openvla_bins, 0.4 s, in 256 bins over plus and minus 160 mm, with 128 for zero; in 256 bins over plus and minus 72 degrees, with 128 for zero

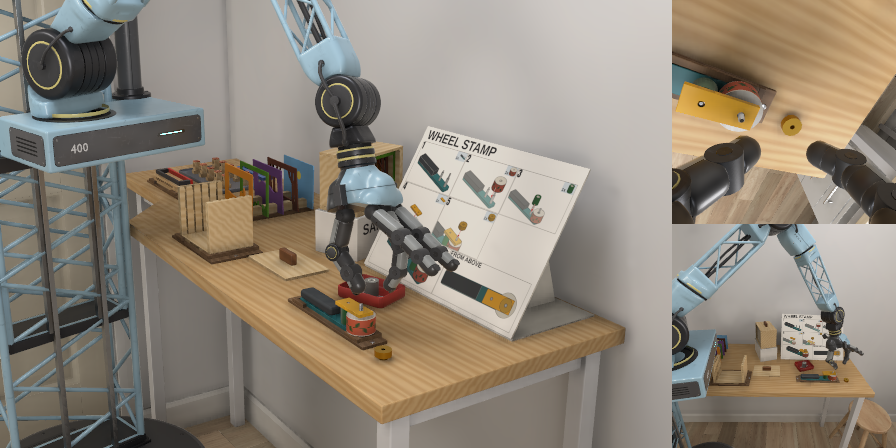R 58 85 1391, 14 99 2, 80 -10 -59, 36, tips 0 -31 176, 30 123 158, 0 29 178, -30 124 157. Base. Camera 609, 0 -95 -30

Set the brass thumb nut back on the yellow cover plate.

134 144 117 132 65 128 62 128 128 128 128 128 128 128 128 128 128 128 128 128 128 128
